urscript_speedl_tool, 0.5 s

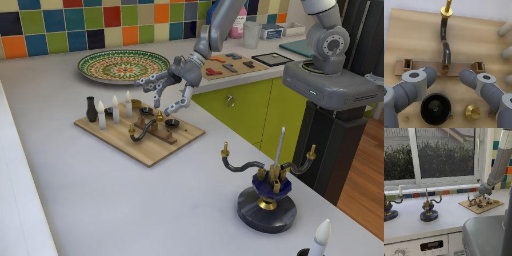R -66 501 1001, -54 73 -42, -73 -16 66, 28, tips 0 -26 176, 30 123 159, 0 24 178, -30 125 157. Camera 609, 3 50 86, 100 -5 0

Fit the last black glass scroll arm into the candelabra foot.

speedl(in_tool([0.002, 0.001, 0.045, 0.00, 0.00, 0.00]), a=5)
rq_move(208)
set_thumb([0.000, 0.000, 0.000])
set_index([0.000, 0.000, 0.000])
set_middle([0.000, 0.000, 0.000])
set_ring([0.000, 0.000, 0.000])
